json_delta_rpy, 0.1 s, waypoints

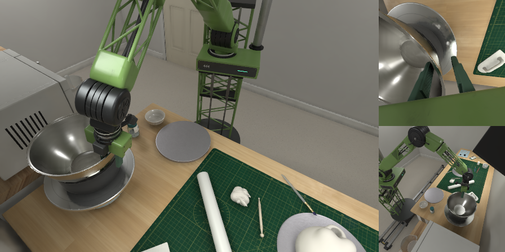R 974 -199 215, -2 -19 -98, 11 97 -20, 41. Camera 1292 120 742, -70 -18 -69, -26 97 1

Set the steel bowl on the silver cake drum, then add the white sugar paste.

{"arm": {"position": {"x": -0.9, "y": -0.8, "z": -2.7}, "rotation": {"roll": 0.0, "pitch": -0.1, "yaw": 0.0}, "grip": 0.00}}
